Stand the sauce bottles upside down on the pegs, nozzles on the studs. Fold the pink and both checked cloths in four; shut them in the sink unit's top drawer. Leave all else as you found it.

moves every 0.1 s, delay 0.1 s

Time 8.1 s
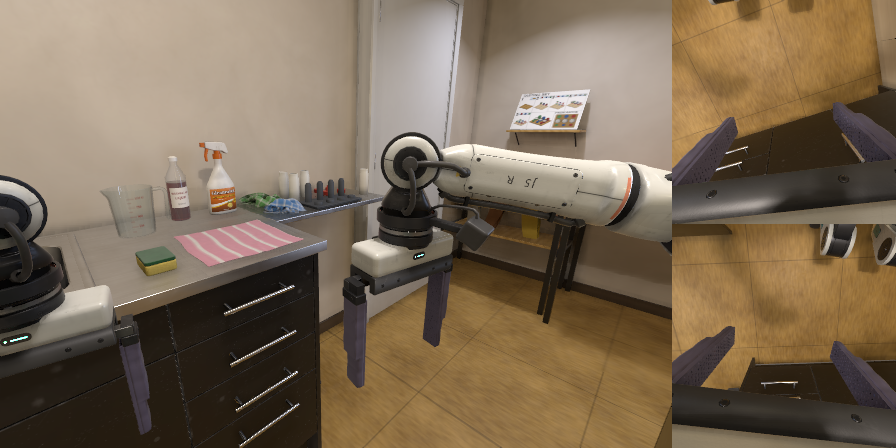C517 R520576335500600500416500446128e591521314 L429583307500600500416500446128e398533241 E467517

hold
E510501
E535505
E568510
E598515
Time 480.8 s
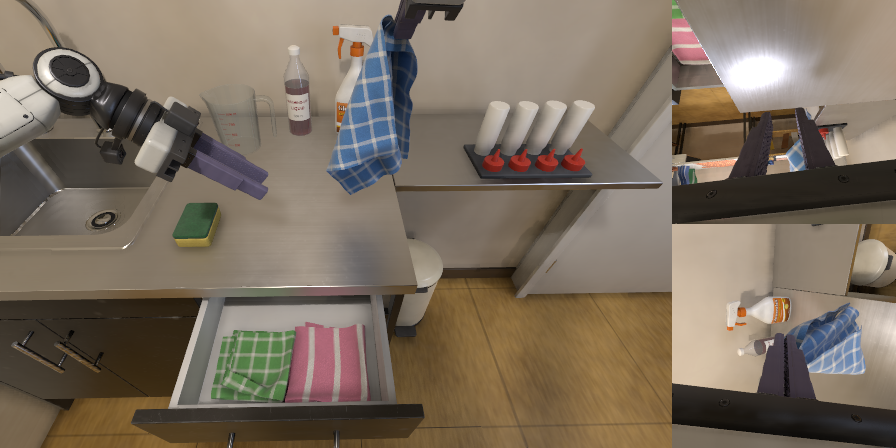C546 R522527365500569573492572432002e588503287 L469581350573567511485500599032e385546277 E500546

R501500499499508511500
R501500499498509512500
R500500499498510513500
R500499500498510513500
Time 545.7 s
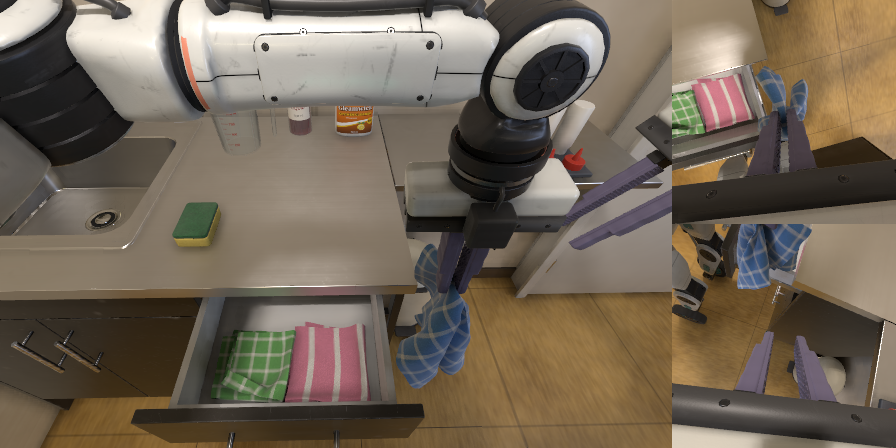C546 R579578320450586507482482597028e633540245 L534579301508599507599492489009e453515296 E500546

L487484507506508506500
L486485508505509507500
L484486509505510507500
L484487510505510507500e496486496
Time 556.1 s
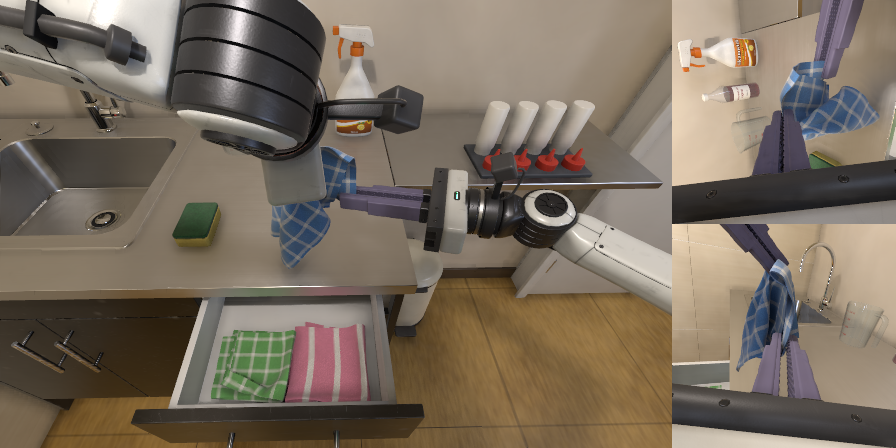C546 R502577338405511529529499596002e616569262 L489556337500564576514576436003e416499287 E500546

R500500500500500500497
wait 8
L500500500500500500510
L500500500500500500505
L500500500500500500509
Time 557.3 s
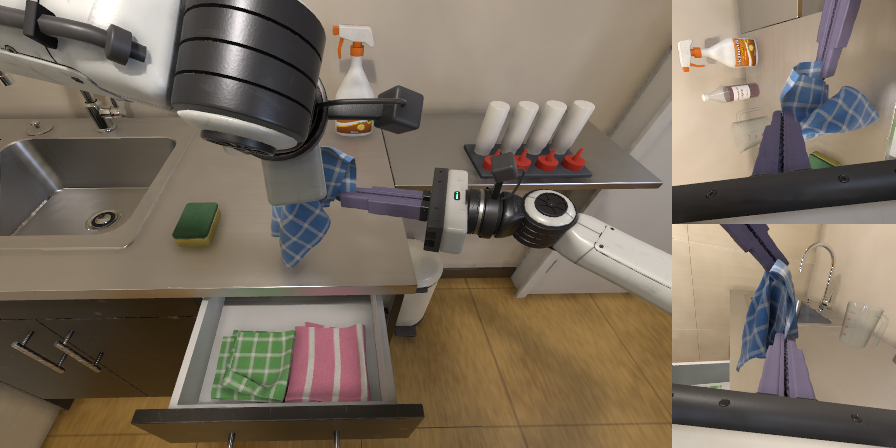C546 R502577338405511529529499596002e616569262 L489556337500565576514576436003e416499287 E500546

hold
hold
hold
hold
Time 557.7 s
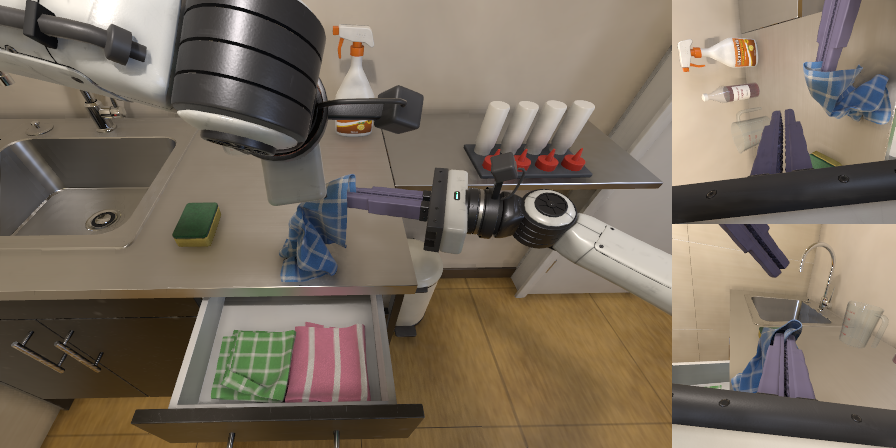C546 R502577338405511529529499596002e616569263 L489556337500565576514576436012e415499287 E500546

hold
L500500500500500500508
hold
L498500500499499499505
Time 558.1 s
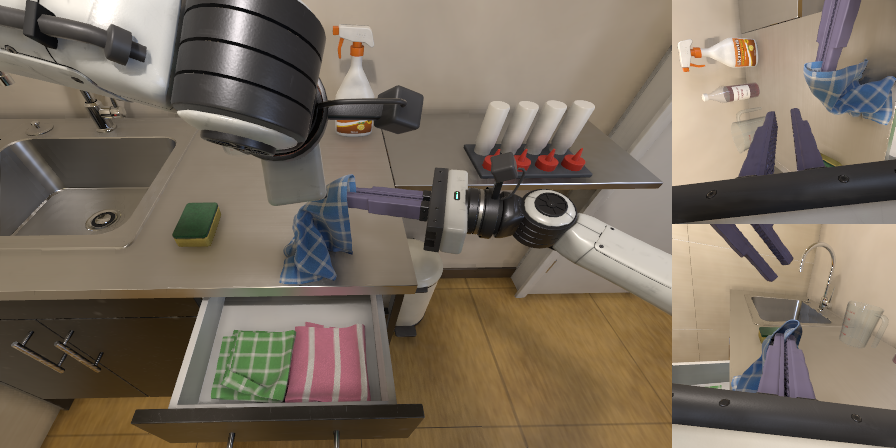C546 R502577338405511529529499596002e616569263 L489556337500564576514576436020e415499287 E500546

L495499500499498498500
L493498499499497498503
R501499500 L490498498498495497500
R502497501500500498500 L487498497497494495500
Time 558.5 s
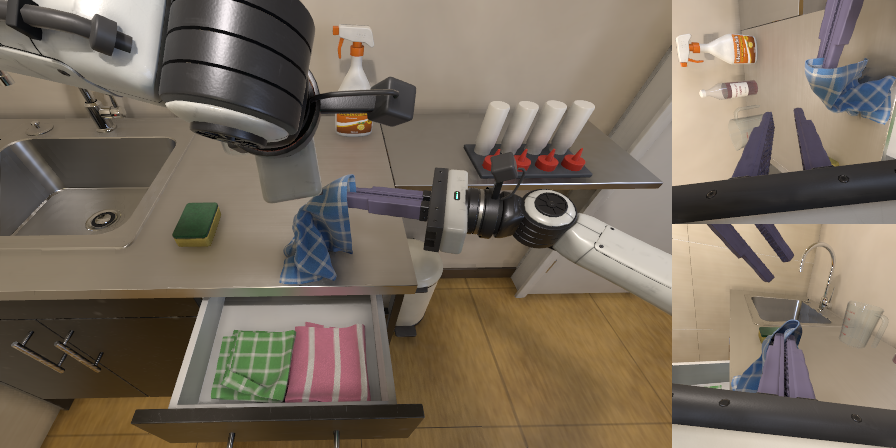C546 R502577338405511529529499596002e616569262 L487555337499566575518574435027e413499286 E500546

R503495502501500497500 L484498497496493493500
R503493502502500496500 L482497497496491493500
R504491503502500494500 L482498498496491493500
R506489504502500493500 L484499498495490492500
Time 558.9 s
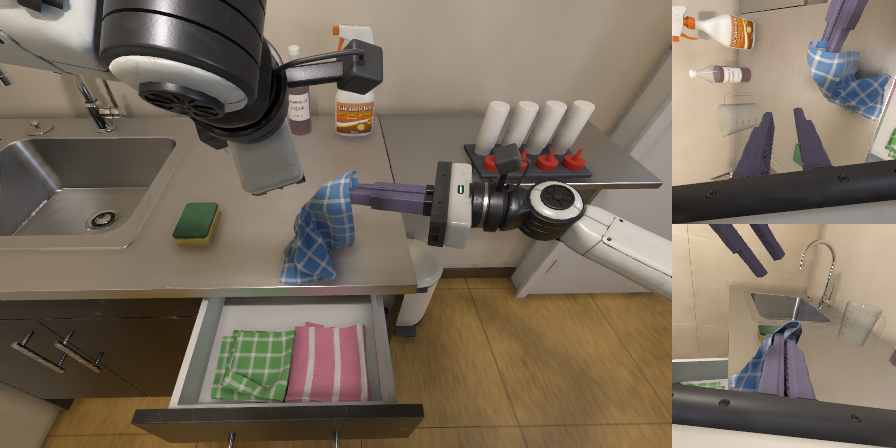C546 R504574339406516530529495596002e618564264 L479554335497571571535567435027e406500283 E500546

R507488504503500492500 L486500499495489492500
R507487505503500492500 L489501500495489492500
R508487505503500492500 L492503500495489491500e494501497
R508487505503500492500 L494504501495489490500
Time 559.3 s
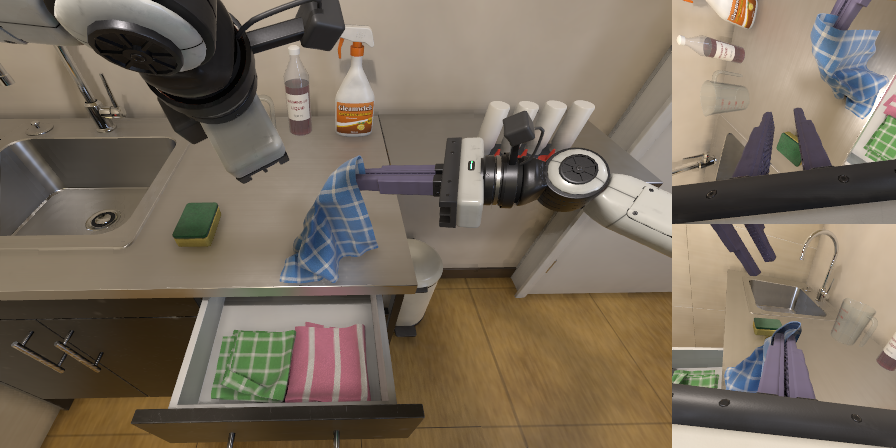C546 R506569341408525530528489595002e620555266 L474555335496576565552557437027e402502282 E500546

R507486505503501492500 L496504502494488490500
R507487505503501491500 L497505502494488490500
R507487505503500491500 L497505503494488490500
R507486505503500491500 L497505503494487490500
